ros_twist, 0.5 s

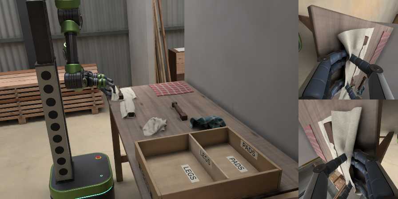R 314 -35 28, 69 5 -73, -73 10 -68, 0, tips 0 -9 142, 12 3 144, -12 3 145. L 318 76 28, 68 -11 -72, 73 4 68, 0, tips 0 8 143, 12 -4 144, -12 -3 145. Base. Camera 104 -1969 685, 23 91 -35, 97 -26 -4

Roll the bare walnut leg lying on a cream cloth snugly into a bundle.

right_twist: {linear: {x: 0.002, y: 0.000, z: 0.013}, angular: {x: 0.00, y: -0.01, z: 0.00}}
right_gripper: {position: 0.000}
right_thumb: {thumb_x: 0.000, thumb_y: -0.004, thumb_z: 0.004}
right_index: {index_x: 0.000, index_y: 0.004, index_z: 0.002}
right_middle: {middle_x: 0.000, middle_y: 0.003, middle_z: 0.003}
left_twist: {linear: {x: 0.001, y: 0.000, z: 0.013}, angular: {x: 0.00, y: -0.01, z: 0.00}}
left_gripper: {position: 0.000}
left_thumb: {thumb_x: 0.000, thumb_y: 0.005, thumb_z: 0.003}
left_index: {index_x: 0.000, index_y: -0.003, index_z: 0.003}
left_middle: {middle_x: 0.000, middle_y: -0.004, middle_z: 0.003}
cmd_vel: {linear: {x: 0.000, y: 0.000}, angular: {z: 0.000}}
